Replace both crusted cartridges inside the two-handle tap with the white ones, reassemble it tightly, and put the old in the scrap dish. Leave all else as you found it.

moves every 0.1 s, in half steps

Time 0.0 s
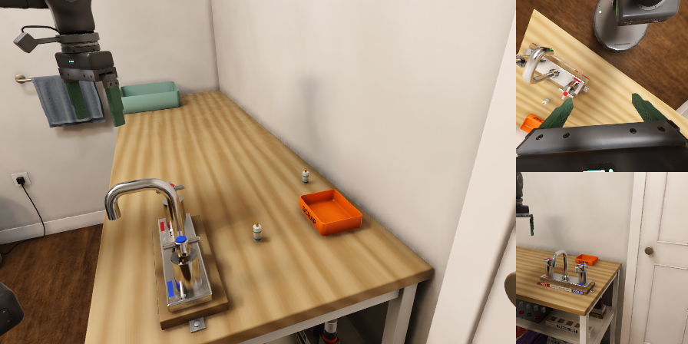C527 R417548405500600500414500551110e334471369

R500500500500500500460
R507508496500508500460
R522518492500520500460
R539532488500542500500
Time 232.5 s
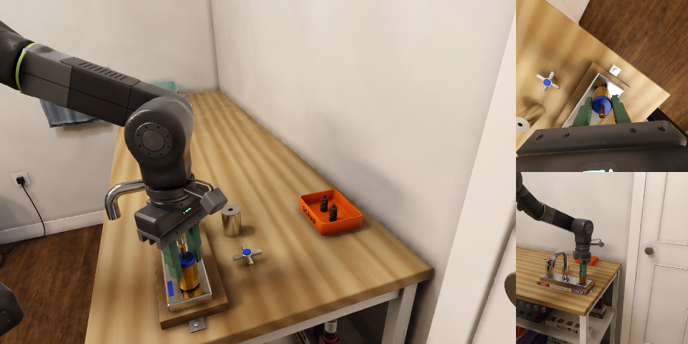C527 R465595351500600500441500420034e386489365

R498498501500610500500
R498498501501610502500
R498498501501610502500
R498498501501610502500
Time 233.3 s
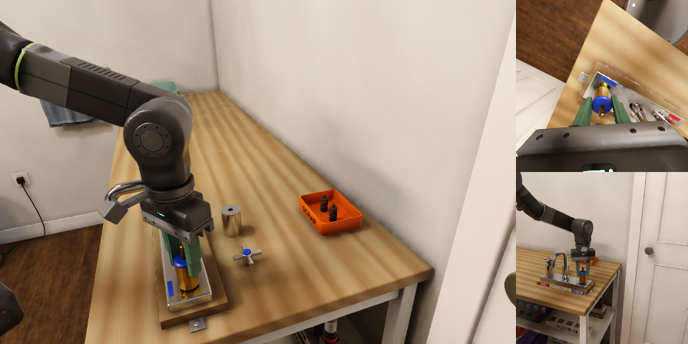C527 R465595351500600500426500567034e386488365

R500498503501612502500
R500498503501612502500
R498498501501610502500
R498498501503610500500
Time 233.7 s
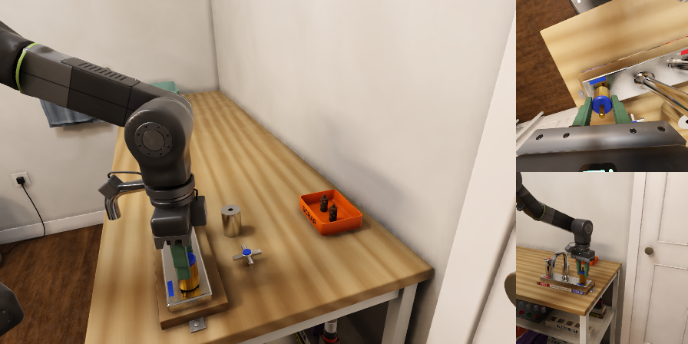C527 R465595351500600500500500600034e386489365

R498498501503612500500
R500498500503612500500
R500498500503610500500
R500498500502610499500
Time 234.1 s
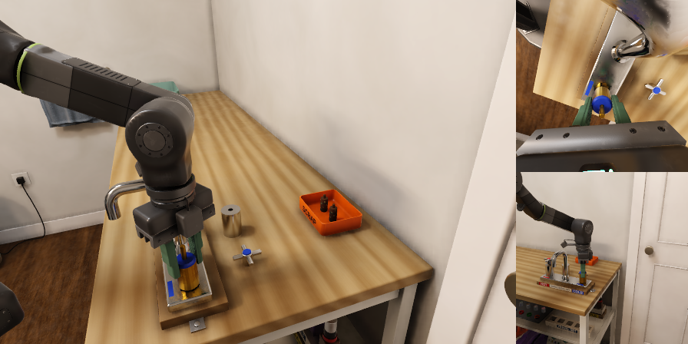C527 R465595351499600500574500567034e387489365

R500498500502612499500
R500498500500612500500
R498498501500610500500
R498498501500606500500
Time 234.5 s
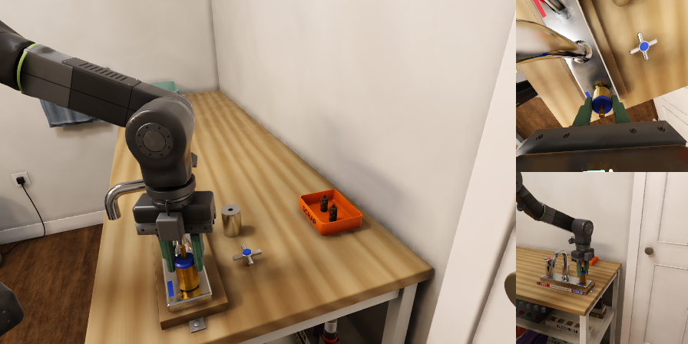C527 R465595351500600500600500490034e387489365

R498498501500588500500
R498498501500566500500
R498498501500538500500
hold
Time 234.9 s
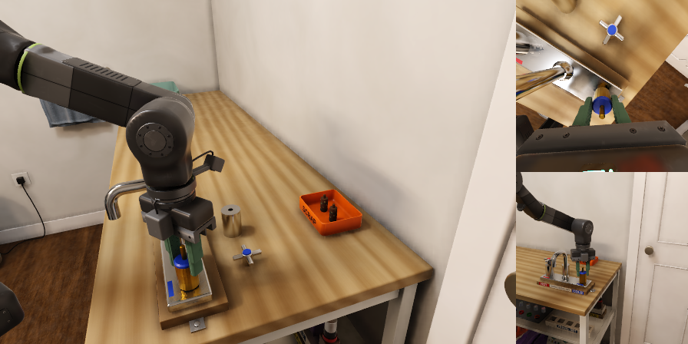C527 R465595351500600500584500446034e387489365

hold
R497500500500506500513
hold
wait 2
R499498498
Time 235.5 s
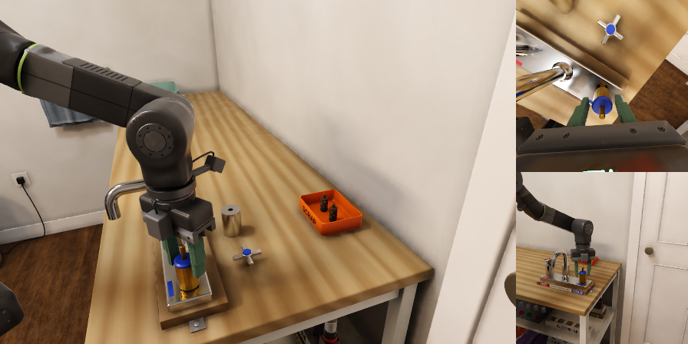C527 R465595351500600500583501444047e387489365

hold
R497498500
hold
hold
hold
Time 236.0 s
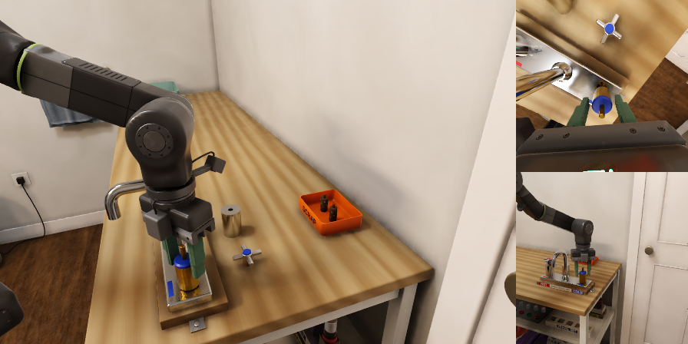C527 R465595351500600500582501443047e387489365

R498476501500500500509
R498450501
R497422500500500497500
R497406500
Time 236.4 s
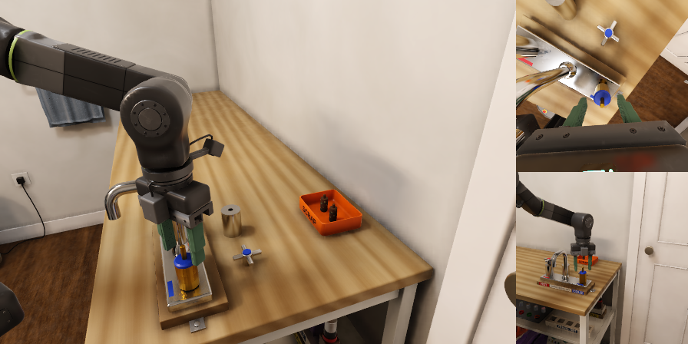C527 R465585351500600500582500443056e382486365

R498408504
R502424512
R506444523
R510460534
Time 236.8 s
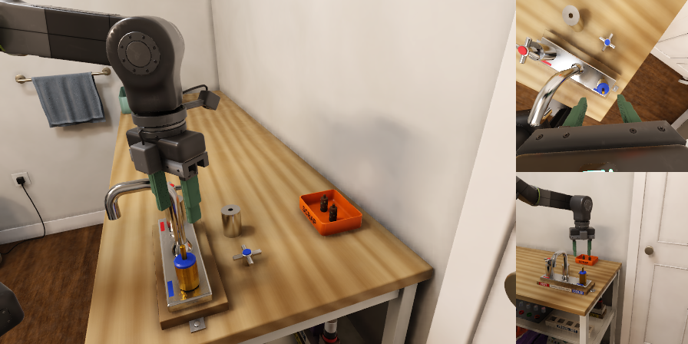C527 R465569353501600501582500443056e377483366

R514482548
R515502563
R520524574
R523538585
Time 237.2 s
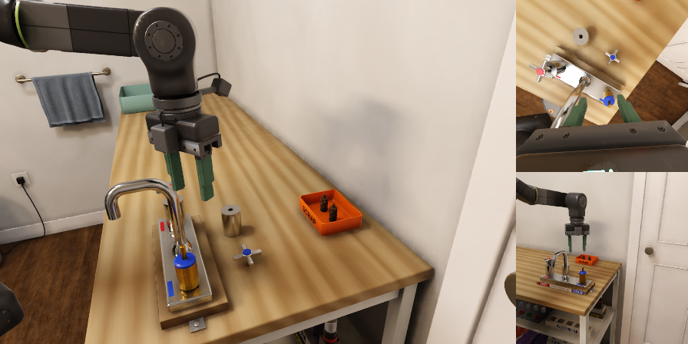C527 R469569366500600500582500443056e380485371

R525546593
R527546595
R526550590
R522552583
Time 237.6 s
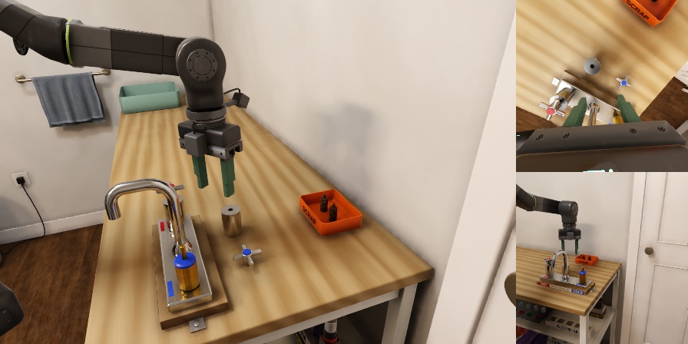C527 R475579387500600500582500443056e387491380

R516556567
R511558548
R506552529
R503542513
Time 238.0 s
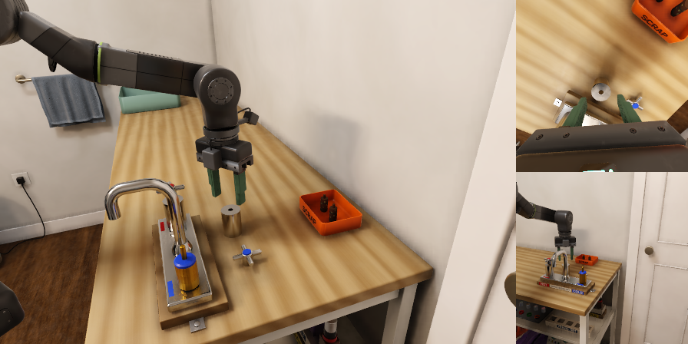C527 R478592398500600500582500443056e393497386

R499524506
hold
hold
hold
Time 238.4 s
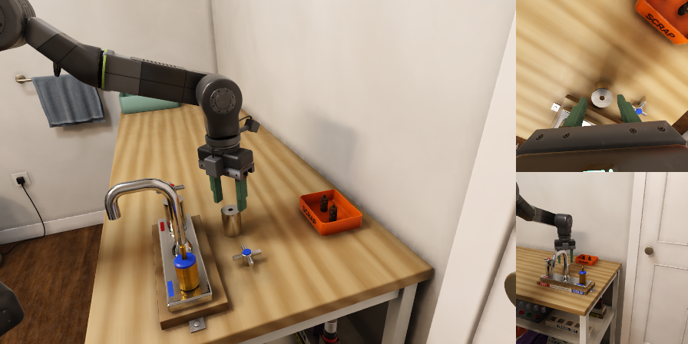C527 R479595399501600500582500443056e394498387

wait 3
R497496497
hold
R499498498
hold
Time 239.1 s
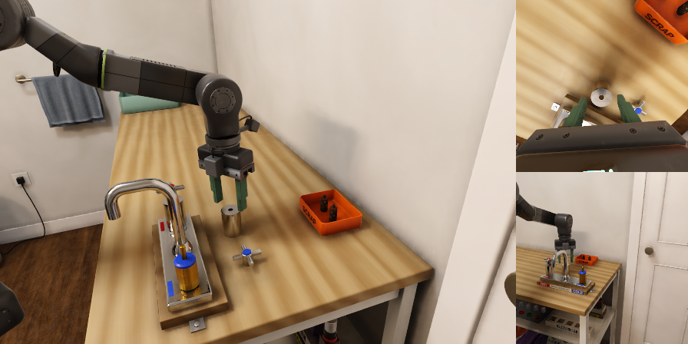C527 R479595399501600500582500443056e394498387

hold
R497514500
R497528500498498501500
R497532500
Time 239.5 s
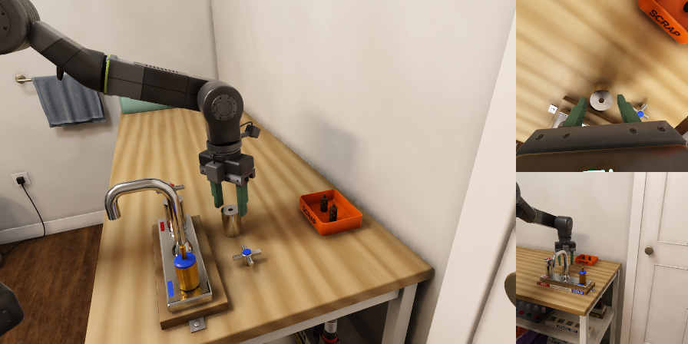C527 R479599399500600500583500444056e396499388

R498528501500500500500
R497516500
hold
hold
R497498500500500500482
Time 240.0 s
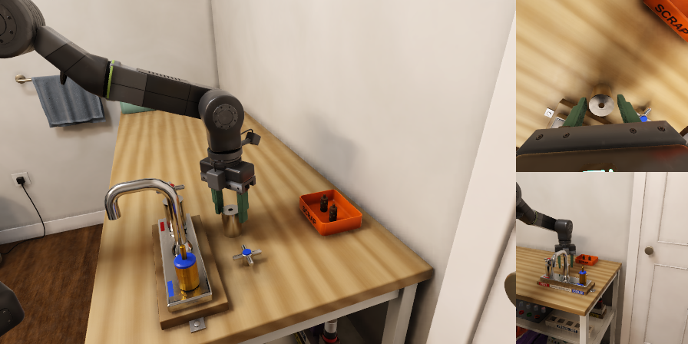C527 R479602399500600500583500444056e397501388

hold
hold
hold
hold
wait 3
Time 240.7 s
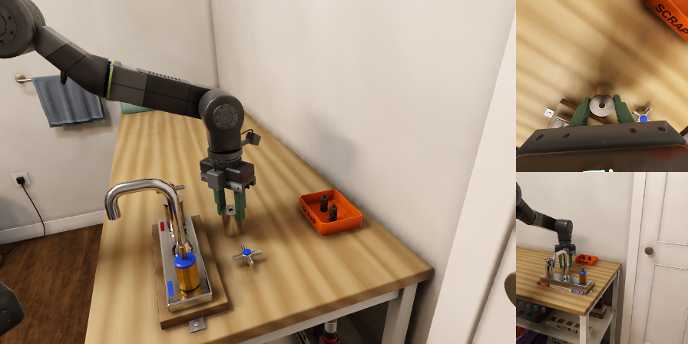C527 R479603399500600500583500444042e397501388

R498482494
R500464484
R505446465
R508438444
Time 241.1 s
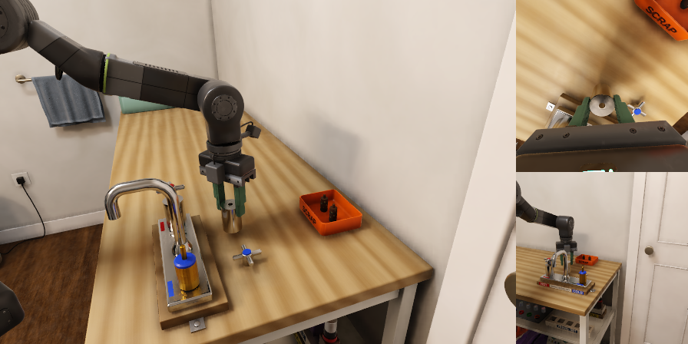C527 R479596395500600500583500444042e395498386

R510436427
R509436423
R503442428
R496444433
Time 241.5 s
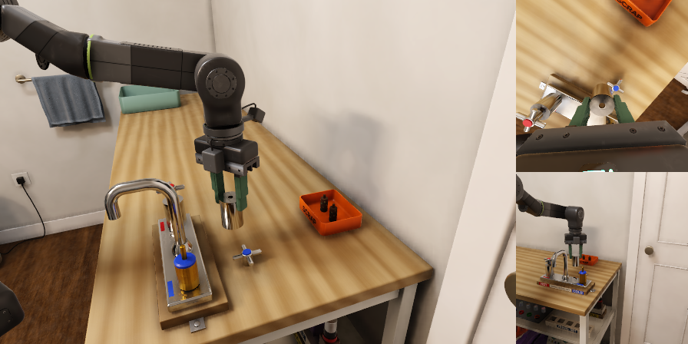C527 R482583379500600500583500444042e393495378

R486444436
R477444438
R469444440
R461446444
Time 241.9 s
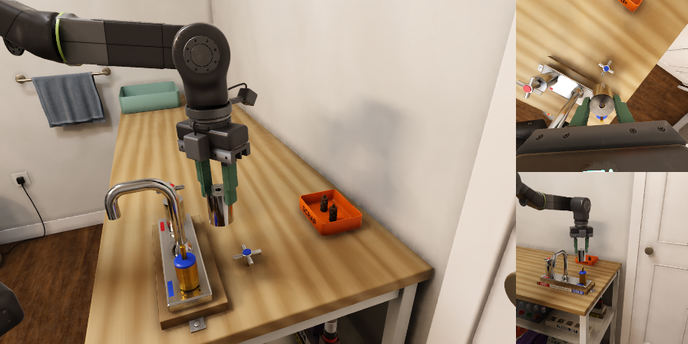C527 R478571366500600500583500444042e388490371

R457450448
R456458453
R460474461
R466492468
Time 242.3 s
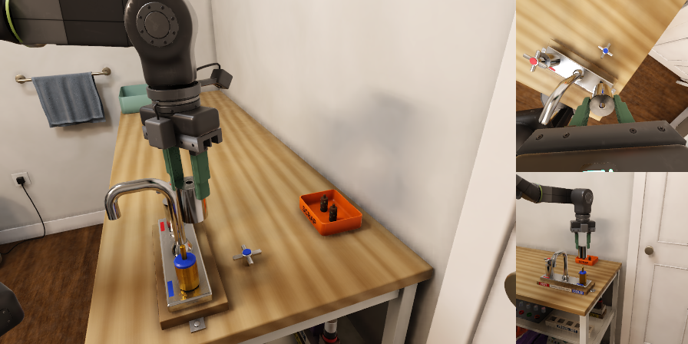C527 R469562355500600500583500444042e379484367

R474514475
R482528481
R488536489
R493536495
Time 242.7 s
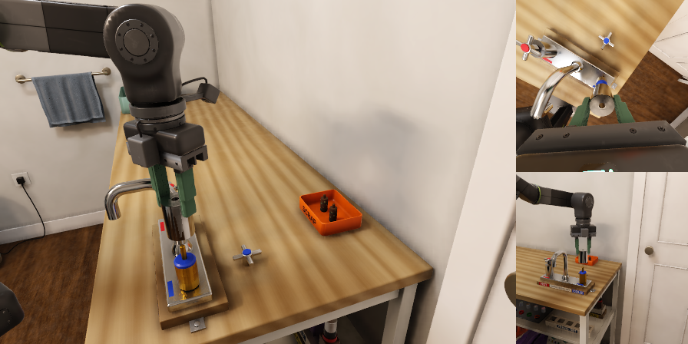C527 R465568351500600500583500444042e377483365

R496522498
R497506500
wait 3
R498498501
R497500503
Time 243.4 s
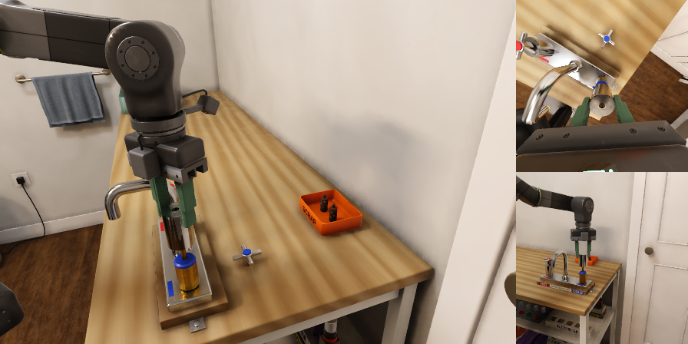C527 R465571351500600500583500444042e378483365

hold
R498498501
hold
hold
R497518500
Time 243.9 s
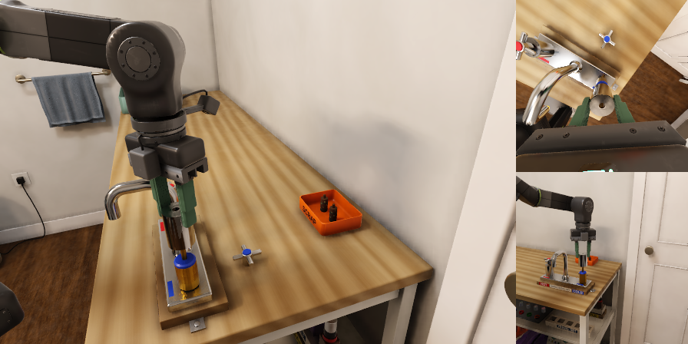C527 R465571351500600500583500444042e378483365

R497542500
R498566501
R498576501
R498568501
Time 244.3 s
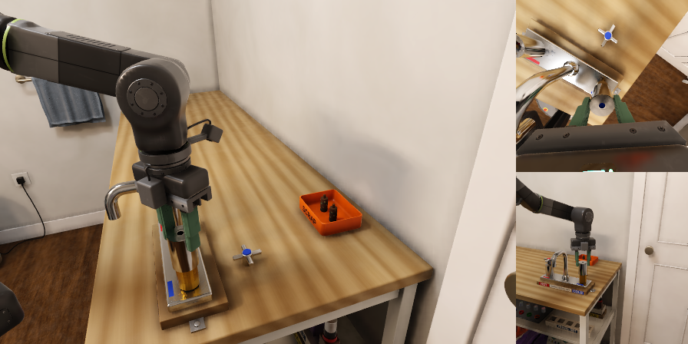C527 R465584351500600500583500444042e382486365

R497548500
R497532500
R499520498
R498508501
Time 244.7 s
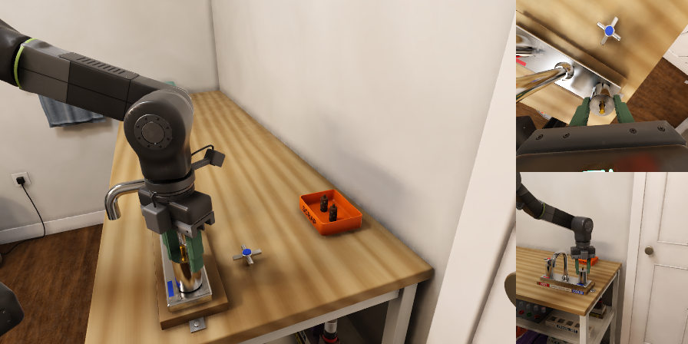C527 R465593351500600500583500444042e386488365

R498502501
hold
hold
R497500500500500500514
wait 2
